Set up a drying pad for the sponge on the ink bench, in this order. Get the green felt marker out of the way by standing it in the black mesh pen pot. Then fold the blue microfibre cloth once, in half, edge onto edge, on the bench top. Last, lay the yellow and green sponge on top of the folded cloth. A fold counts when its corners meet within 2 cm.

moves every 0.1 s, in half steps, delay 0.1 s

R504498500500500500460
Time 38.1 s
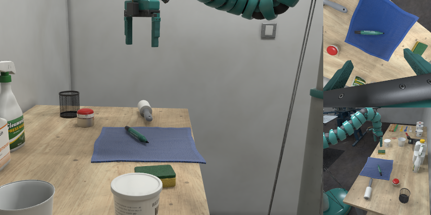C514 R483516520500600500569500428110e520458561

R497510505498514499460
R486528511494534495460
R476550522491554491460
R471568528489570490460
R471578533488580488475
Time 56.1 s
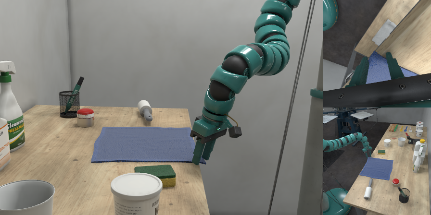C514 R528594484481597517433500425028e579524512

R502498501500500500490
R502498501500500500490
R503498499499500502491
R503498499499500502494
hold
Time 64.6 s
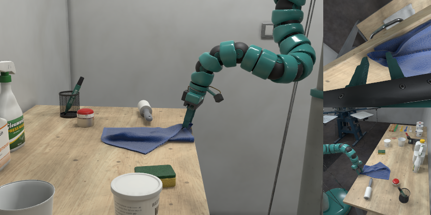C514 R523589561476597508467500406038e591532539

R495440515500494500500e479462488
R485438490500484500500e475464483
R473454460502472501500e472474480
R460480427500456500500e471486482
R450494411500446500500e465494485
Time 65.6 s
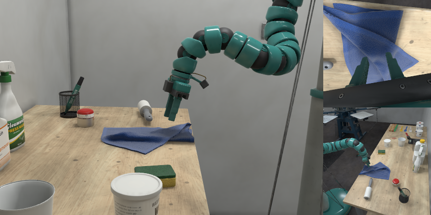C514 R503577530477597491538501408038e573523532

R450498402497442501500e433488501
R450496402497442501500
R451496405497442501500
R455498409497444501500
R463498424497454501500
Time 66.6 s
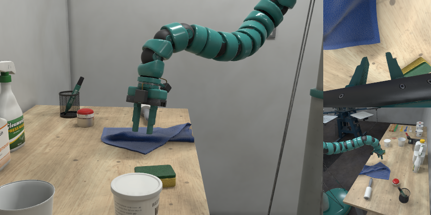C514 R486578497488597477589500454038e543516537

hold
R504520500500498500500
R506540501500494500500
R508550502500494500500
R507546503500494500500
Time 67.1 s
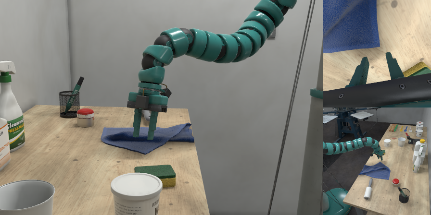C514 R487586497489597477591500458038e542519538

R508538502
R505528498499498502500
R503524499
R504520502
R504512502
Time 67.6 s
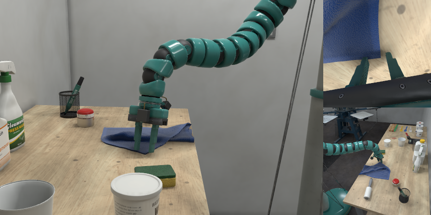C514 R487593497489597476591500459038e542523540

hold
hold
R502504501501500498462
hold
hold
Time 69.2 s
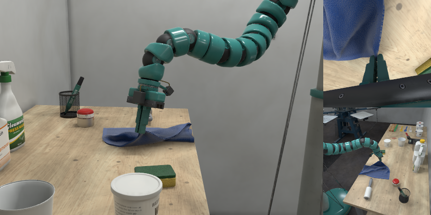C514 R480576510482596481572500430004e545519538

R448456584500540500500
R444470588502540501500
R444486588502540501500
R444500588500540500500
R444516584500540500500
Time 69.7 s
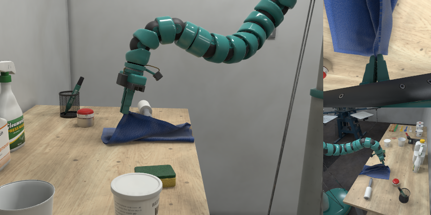C514 R466571531477597488545500411004e535517549

R444530579500538500500
R453540566499532502500
R464546551499526502500
R475548533499516502500
R479548521501508503500
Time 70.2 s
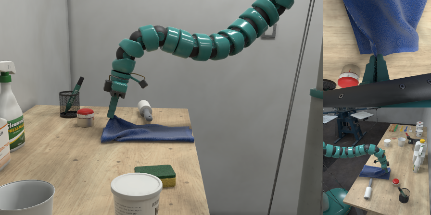C514 R454583546475597495520500402004e524519562

R484544515e479498530
R491538509
R496520505
hold
R504498497
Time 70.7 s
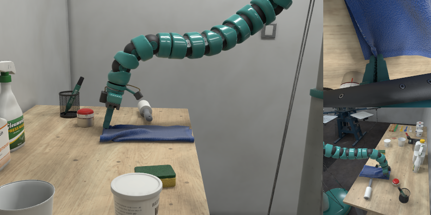C514 R450591549475597495519500402004e520519566

hold
hold
R503498499500500500534
hold
hold
hold
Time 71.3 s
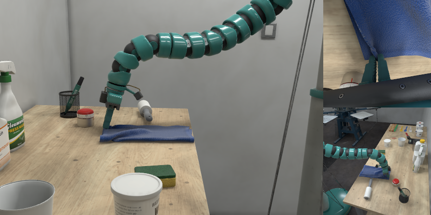C514 R450591549475597495519500402036e520519566

hold
hold
R501496512
R497496534
R492494554
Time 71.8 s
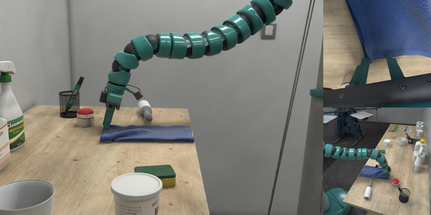C514 R450591552475597495519500402038e520519568

R490492562
R491476556
R496450540
R499434524
R503440512
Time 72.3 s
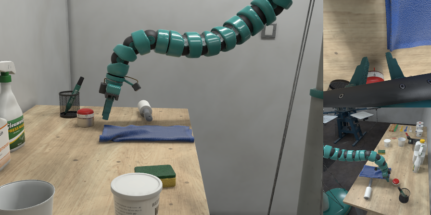C514 R448582564474597495519500402038e520517574

R502458505
hold
R502494501
hold
hold
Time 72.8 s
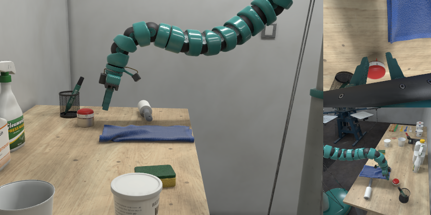C514 R447577565475597495519500402038e520515574

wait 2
R504500502491510509491
R506502505481522520500
R511508510475532528500
R512506512473536533500
R513506515473538538500
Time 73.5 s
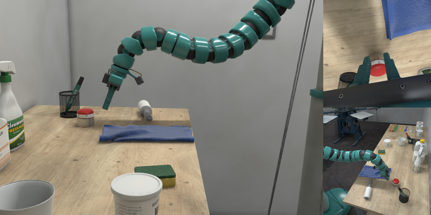C514 R448578567459591488503488401029e532527572

R515504519475540541500
R520502523481538544500e596558462
R526498528485536544500
R536494531492534545500
R549488532500530547500
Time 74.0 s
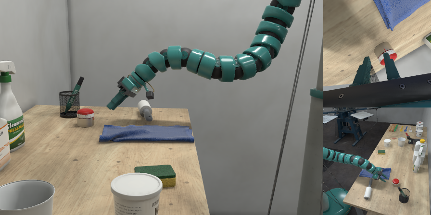C514 R453578573426567492480466408029e557542563

R570484530514518545500
R592482527526504537500
R603486512537484525500
R605486500541468511500
R595486488539456501500e594540595
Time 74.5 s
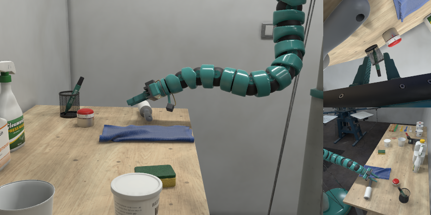C514 R474575579409541502488477403029e589556566

R586494477536450495500e573524611
R582502473532446489500e555508620
R583502471527442486500e537492620
R584508469522442482500e523480609
R585510468520442481500e512474590
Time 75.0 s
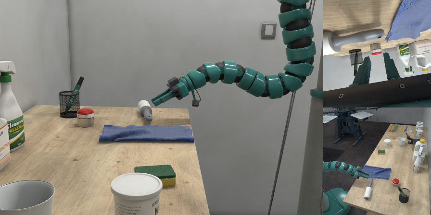C514 R498574573420553470538506408029e603557595

R582514469517444479500
R580512472513444477500
R578510476510446478500
R577508479509450478500
R564506482507458481500e473486529
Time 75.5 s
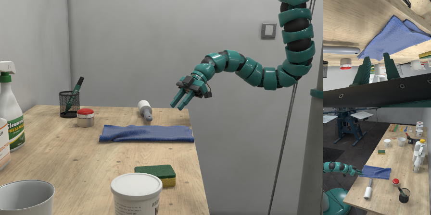C514 R519577567452570447577505436029e601552608

R546504487505468485500e474484536
R529504494503480490500e480486532
Re489494517
hold
hold
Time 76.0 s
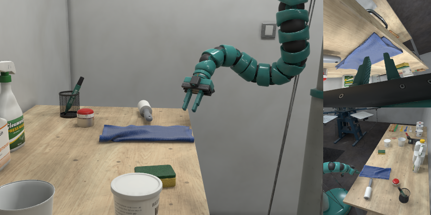C514 R525578565466574442586500449029e598549614

R502502496501500498505
R497518492
R494534486500498500500
R493544483
R493544483
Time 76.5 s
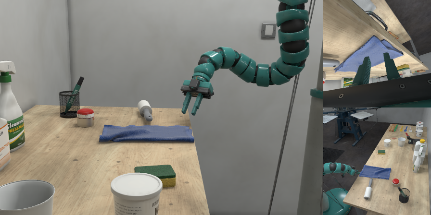C514 R524584563467574442587500450034e597551613

R497538488
R499528493
R499522497
R503520499
R503514499
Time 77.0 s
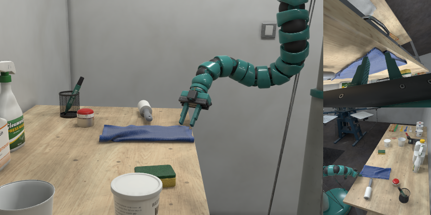C514 R523592561467574442587500450034e598553612

hold
hold
hold
R502502501501500498490
R502502501501500498490
R503502499500500500490
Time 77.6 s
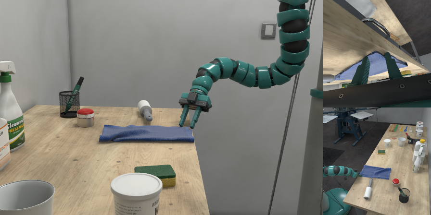C514 R523592561467574442587500450034e598553612

hold
hold
hold
R503502499501500498490
R503502499501500498490
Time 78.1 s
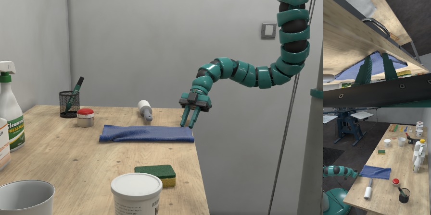C514 R523592561466574442587501450019e598553612

R503502499501500498490
R503502499500500500493
hold
hold
hold
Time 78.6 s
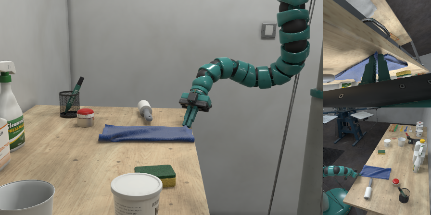C514 R523592561466574442587501450006e598553612

hold
hold
R501502498501500498500
hold
hold
R503502499
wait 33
R503492490
R502484481
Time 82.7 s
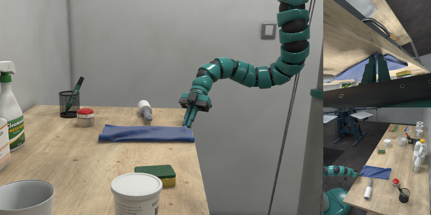C514 R523591560466574442587500450006e598553612

R501484474
R501492470
R502500472
R502504477
R502504487
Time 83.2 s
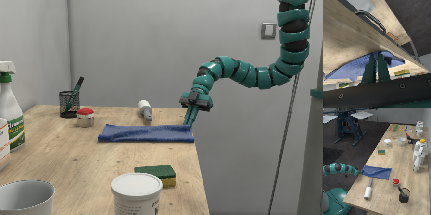C514 R523591554467574442587500450006e596554609

hold
hold
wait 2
R502482501
R501470498
R500472487
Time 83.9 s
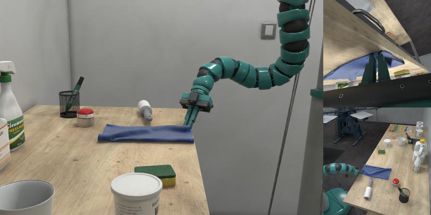C514 R523588554466574442587500450006e596553608

R499486475
R499502475
R500514482
R502522492
R504522497
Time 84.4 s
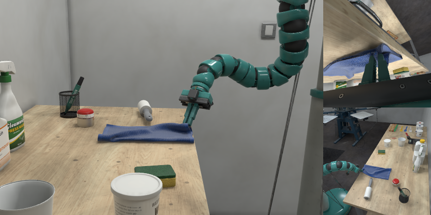C514 R522588549467574442587500450006e594554606

R503512499
hold
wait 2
R503498499500500500520
hold
hold
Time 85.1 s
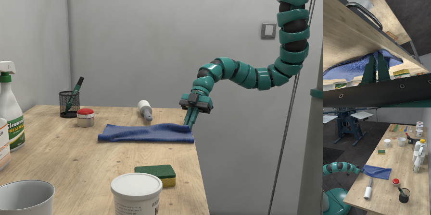C514 R523591549467574442587500450006e595554606

R500500500
R500496500
R502476501
R505454503
R506440505
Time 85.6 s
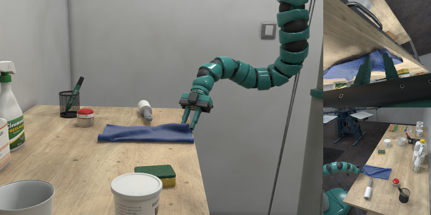C514 R523587549466574442587500450026e594553606

R506440505
R505446504
R505460504
R504480502
R503492499
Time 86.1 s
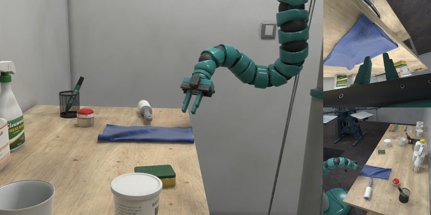C514 R524574551466574442587500450026e592549605

hold
hold
R510506520500498500508e509492537
R517514544500496500500e519488556
R519518553500494500500e525494545
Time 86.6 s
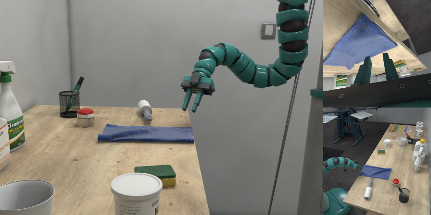C514 R525575554467574442587500451026e594548611

R517516544e523500527
R511510523
hold
hold
hold
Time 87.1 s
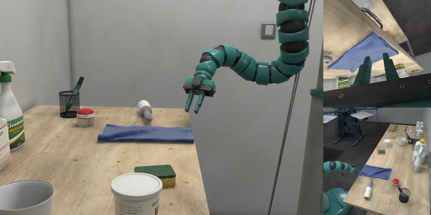C514 R527578561469574441588500453027e597548615

hold
hold
hold
R496524494
R493550488
R494556486
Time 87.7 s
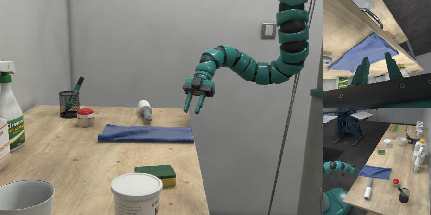C514 R526581560469574441588500453034e597550614

R496548489
R498540495
R502530496
R501516498
hold
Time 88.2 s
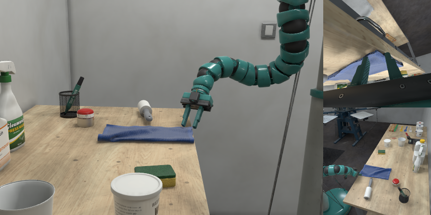C514 R525592558469574441588500453034e598552614

hold
R503502499500500500490
R503502499500500500490
R502502501501500498490
R502502501501500498490
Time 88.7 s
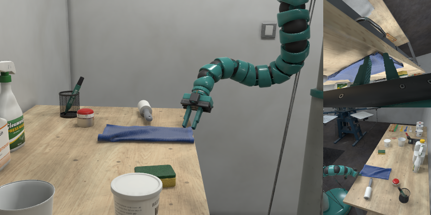C514 R525592558468574441588500453024e598552614

R503502499501500498490
R503502499500500500490
R503502499500500500490
R503502499501500498493
R503502499501500498493
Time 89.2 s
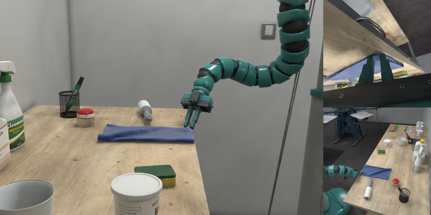C514 R525592558468574441588500453015e598552614

R503502499501500498493
hold
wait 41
R500480496
R496458489
R494442481
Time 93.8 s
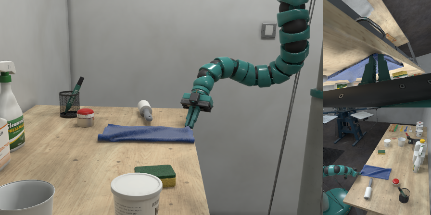C514 R525588558469574441588500453006e596551613

R494438475
R493432463
R491428454
R490426442e450474485
R490434433e443468490
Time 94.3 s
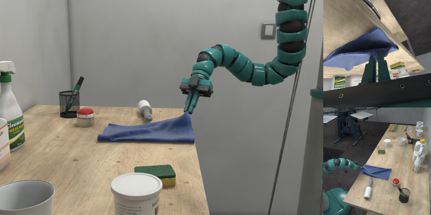C514 R522570547469574441588500453006e587546608

R493442423e439470479
R494448417e434462486
R492456412e433462478
R492466412e441474456
R494478411e454488440
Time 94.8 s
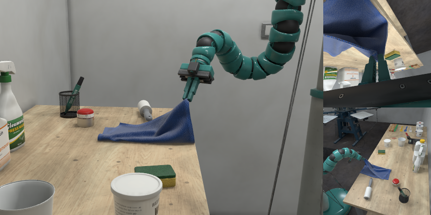C514 R520558525469575441588500453006e570537601

R495486409e459492438
R496496416
R497506428
R498510444
R500510458
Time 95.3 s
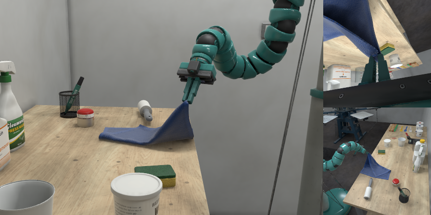C514 R519558506469575441588500453006e561536585

R501504476
hold
hold
hold
hold
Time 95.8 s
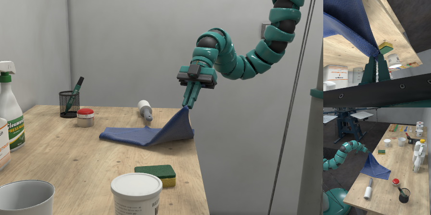C514 R518559502469574441588500453006e561536583

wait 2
R505498504
R509494527
R515492552
R518498573
R519508585
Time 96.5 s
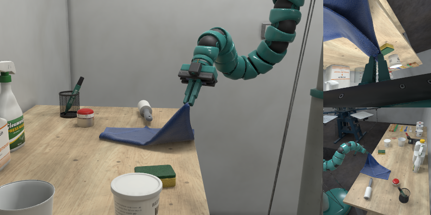C514 R520558511469574441588500453006e565537591

R519522589
R515530587
R514544582e557512570
R513556578
R513560569
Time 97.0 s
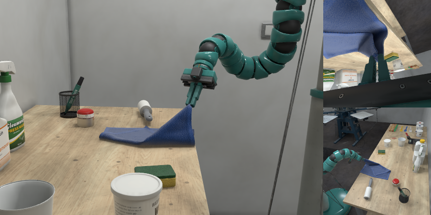C514 R523568534469574441588500453006e579541609

R511560559
R509562551
R506558543
R505550531
R504542520
